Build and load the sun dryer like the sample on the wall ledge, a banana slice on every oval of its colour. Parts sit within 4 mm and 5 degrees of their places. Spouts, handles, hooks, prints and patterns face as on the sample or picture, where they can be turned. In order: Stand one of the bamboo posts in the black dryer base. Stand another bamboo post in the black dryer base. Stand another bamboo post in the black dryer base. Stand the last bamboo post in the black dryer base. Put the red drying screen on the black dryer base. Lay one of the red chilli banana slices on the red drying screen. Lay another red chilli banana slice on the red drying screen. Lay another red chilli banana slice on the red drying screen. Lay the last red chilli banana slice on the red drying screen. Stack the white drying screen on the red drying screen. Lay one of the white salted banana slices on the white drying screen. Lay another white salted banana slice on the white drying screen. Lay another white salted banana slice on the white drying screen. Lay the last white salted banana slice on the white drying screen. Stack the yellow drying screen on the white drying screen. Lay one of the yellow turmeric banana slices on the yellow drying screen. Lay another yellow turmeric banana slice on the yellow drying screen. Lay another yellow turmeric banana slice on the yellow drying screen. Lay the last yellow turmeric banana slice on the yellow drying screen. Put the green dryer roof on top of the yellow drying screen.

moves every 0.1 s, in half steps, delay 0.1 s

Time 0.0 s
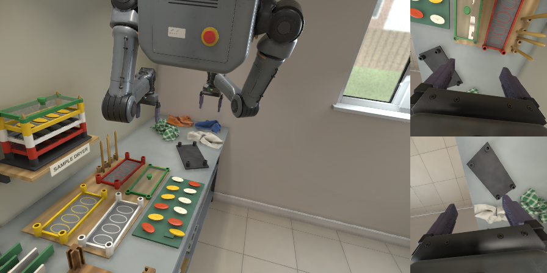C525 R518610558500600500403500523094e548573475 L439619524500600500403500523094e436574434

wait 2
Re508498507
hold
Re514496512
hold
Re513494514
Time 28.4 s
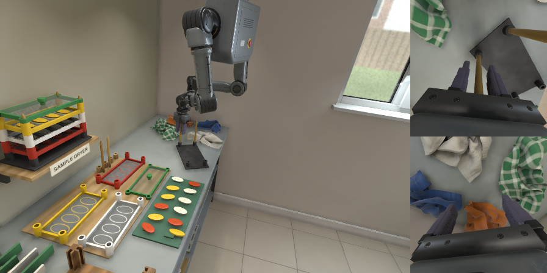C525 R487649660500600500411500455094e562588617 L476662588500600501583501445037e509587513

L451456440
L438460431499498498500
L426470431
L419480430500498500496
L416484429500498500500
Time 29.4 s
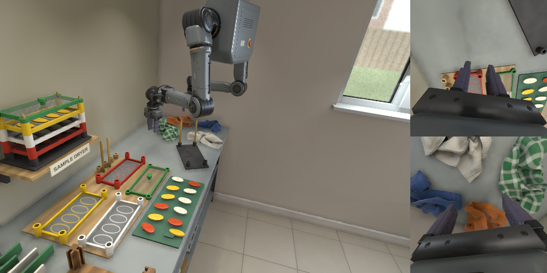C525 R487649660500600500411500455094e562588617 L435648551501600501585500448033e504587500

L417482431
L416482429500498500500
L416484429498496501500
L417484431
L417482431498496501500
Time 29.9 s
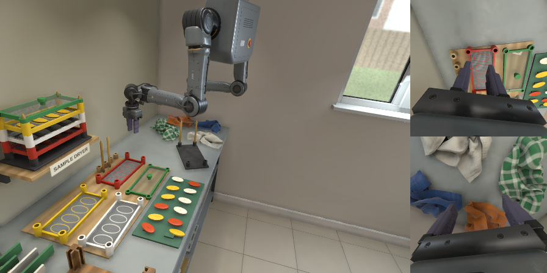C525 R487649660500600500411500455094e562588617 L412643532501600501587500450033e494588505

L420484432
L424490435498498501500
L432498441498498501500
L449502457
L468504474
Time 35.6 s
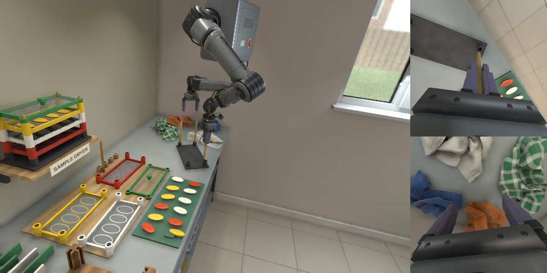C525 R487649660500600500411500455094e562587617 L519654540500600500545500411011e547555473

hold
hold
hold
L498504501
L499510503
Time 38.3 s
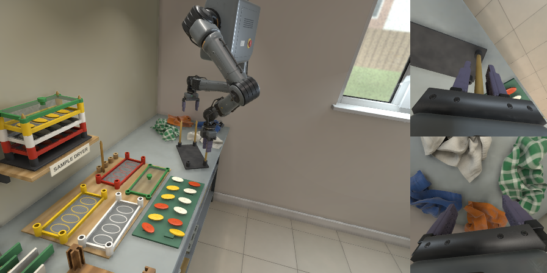C525 R487649660500600500411500455094e562588617 L519664540500600500545500411038e545559475

hold
hold
L481482490
L456462478
L433456468498494501500
L414460467498486501500e480498476
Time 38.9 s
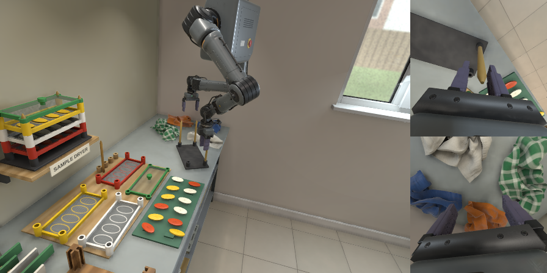C525 R487649660500600500411500455094e562588617 L511658536500600500546500411038e543557471

L402470471498480501500
L398482471498474501500
L397486474498472501500
L398486471498472501496
L395486470498474501500
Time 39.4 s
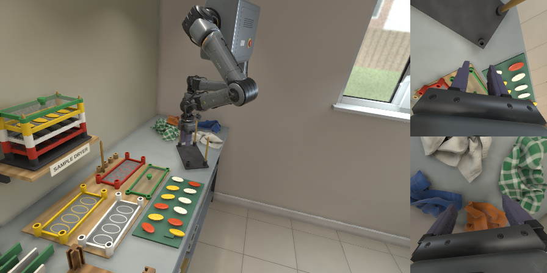C525 R487649660500600500411500455094e562587617 L483651528500600498566499425038e544560476

L399488468498474501500
L397486469498472501500
L397484469496470502500
L394486469495472503500
L395486466496474502500
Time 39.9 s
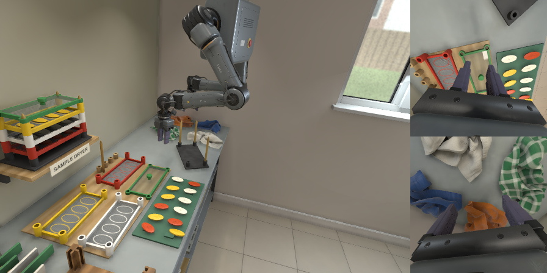C525 R487649660500600500411500455094e562587617 L451647519500600496585498447034e537573494

L397486469496472502500
L396488472496472502500
L394486469496474502500
L398484471499474503500
L398484471499472503500
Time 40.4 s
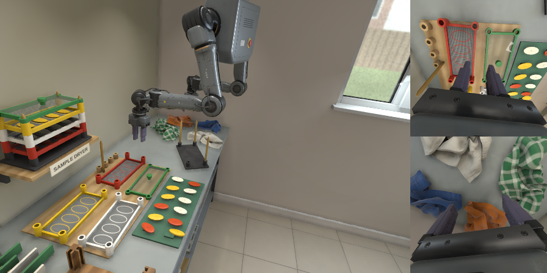C525 R487649660500600500411500455094e562587617 L425644511500600494595498468034e513585500

L398486471496472502500
L397486469496472502500
L400488470496472502500
L406494474498474501500
L417498477499480503500
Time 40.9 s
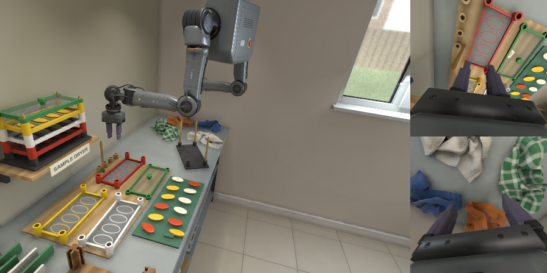C525 R487649660500600500411500455094e562587617 L395640503501600492600499497034e485587501

L440502482499486503500
L464506488498490501500
L482506496
hold
L501500502
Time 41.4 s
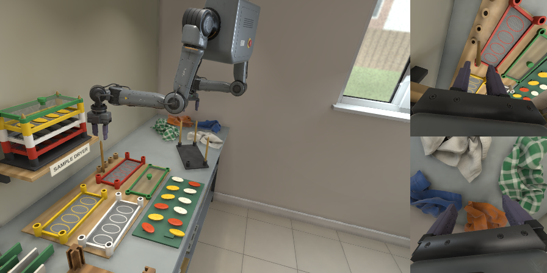C525 R487649660500600500411500455094e562587617 L388641501501600491600500503034e476586503

hold
L500504500
L500524500
L498548501
L500566500
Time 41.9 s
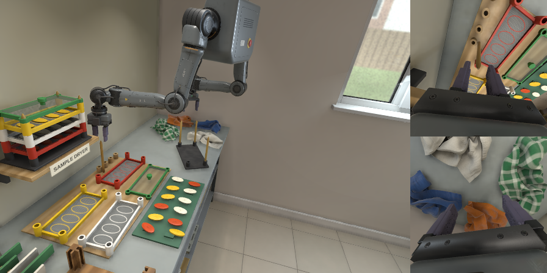C525 R487650660500600500411500455094e562587617 L388647501501600491600500503034e476586506

L499574498
L500566500
L500552500
L499538498
L500528500
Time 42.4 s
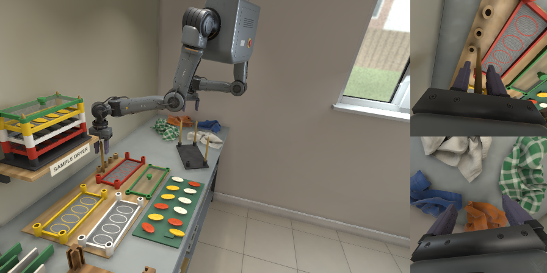C525 R487649660500600500411500455094e562587617 L388663500501600491600500503034e473586513

L501514502
hold
hold
L499500498500500500466
L500500500
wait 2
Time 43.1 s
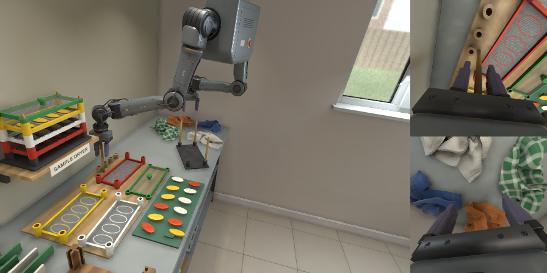C525 R487649660500600500411500455094e562587617 L388665501500600491600500503034e473586513

hold
hold
hold
hold
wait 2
L500470500
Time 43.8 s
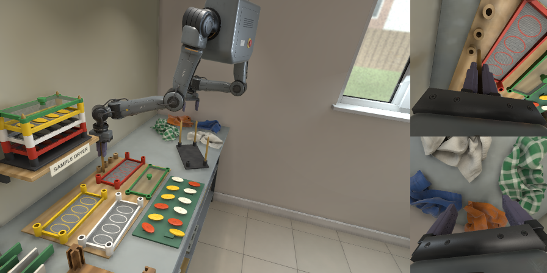C525 R487649660500600500411500455094e562587617 L388664501501600491600500503011e473586513

L503440501
L518426504500502500500
L542428511500506500500
L572456520499512498500
L594488526501516497500
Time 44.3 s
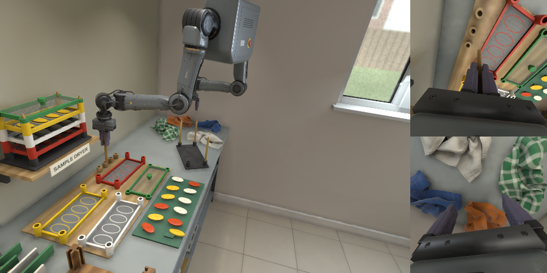C525 R487650660500600500411500455094e562587617 L399648504500600491600500496011e485588505

L604504532502516499500
L604504532500516500500
L603504531500518500500
L604506528500518500500
L603506531499516498500
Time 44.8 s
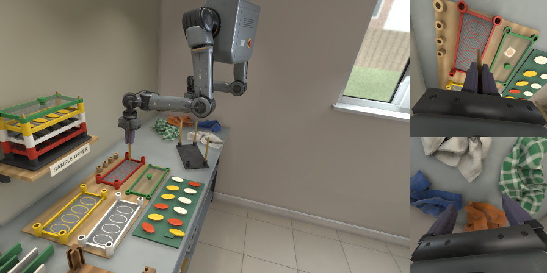C525 R487649660500600500411500455094e562587617 L428649512498600491598500480011e512585499

L602504529499516498500
L600504530502516499500
L601506532502516499500
L601506532500516500500
L600504530500518500500e538452427
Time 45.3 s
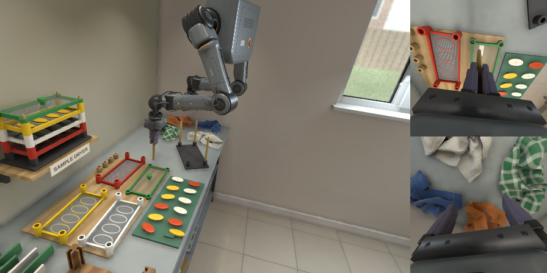C525 R487649660500600500411500455094e562587617 L456651521497600491594500465011e531574487

L600504530500518500500
L600502530500516500500
L602502533502516499500
L602504533502516499500
L593506529502516499500
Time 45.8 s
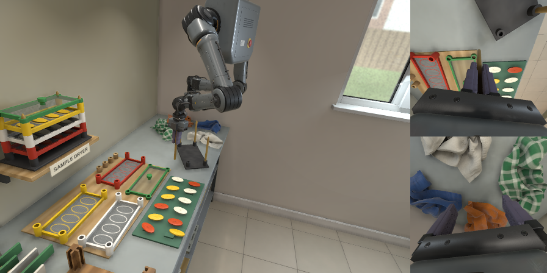C525 R487650660500600500411500455094e562587617 L482651529495600492588501452011e525566465

L579508523499514498500
L557512517499510498500
L533516510
L514512504
L504504503
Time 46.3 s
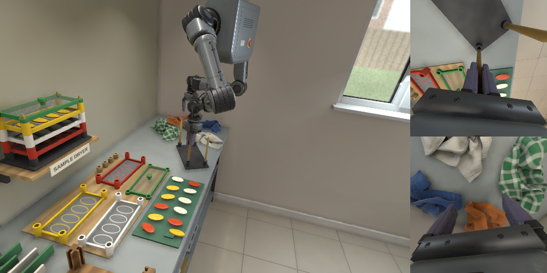C525 R487650660500600500411500455094e562587617 L495655532495600492584500445011e523567465

hold
hold
L497504499502500499500
L495510498504500498500
L496514497
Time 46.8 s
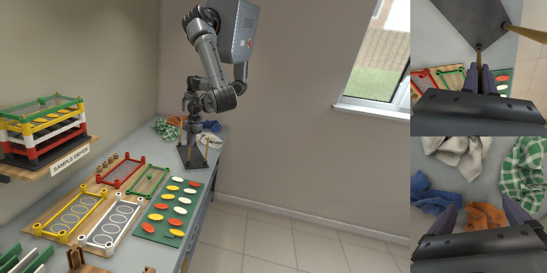C525 R487650660500600500411500455094e562587617 L495656532496600494584500445011e525565465

L500516500
L501520502
L499522498
L499526498
L499528498
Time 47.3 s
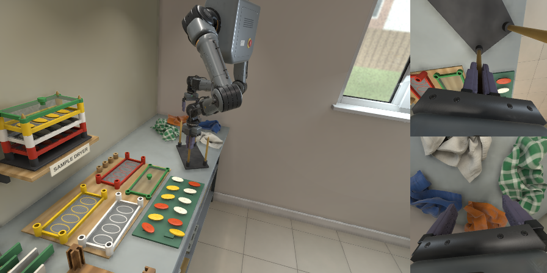C525 R487650660500600500411500455094e562587617 L495660532497600494584500445011e529565467

L500522500
hold
hold
hold
L499518498
L499530498
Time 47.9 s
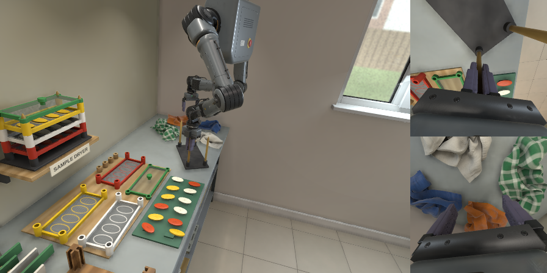C525 R487650660500600500411500455094e562587617 L495662532496600494584500445011e530565468

L500524500
hold
hold
hold
L499508498e494502497
L501502497500502500527
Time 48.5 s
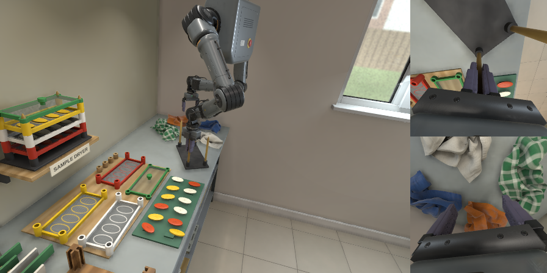C525 R487650660500600500411500455094e562587617 L495664532497600494584500445011e530565468

L499500498
hold
L500500500
hold
hold
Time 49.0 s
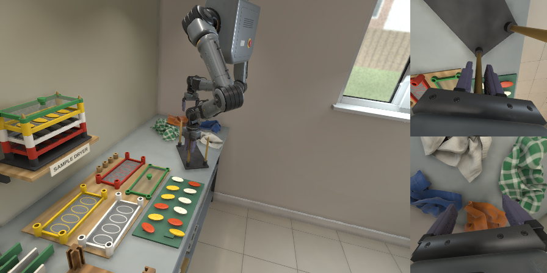C525 R487649660500600500411500455094e562587617 L495664532497600494583500445038e529565468

hold
hold
L500472500
L500444500
L497434499
L498434501
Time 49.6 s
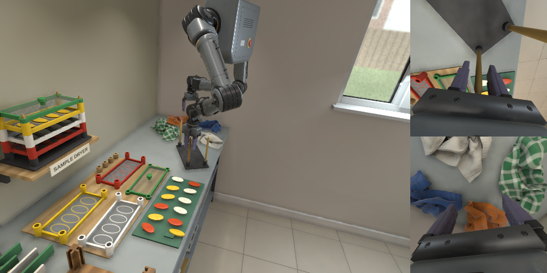C525 R487649660500600500411500455094e562587617 L495654532496600495583500445038e525565464

L499436503e451528506
L501446506500500500500e547512549
L504458503e631482582
L508464493e640466590
L501464488e613460591
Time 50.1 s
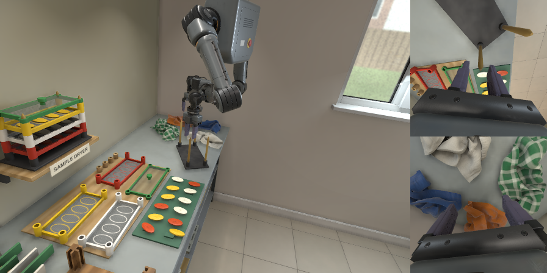C525 R487650660500600500411500455094e562588617 L495640533497600496583500444038e540564477

L500464491e593458591
L507476476498496501500e569448542
L518498445498494501500e529432444
L517512427500494500500e496424384
L500516441502492499500e482444400
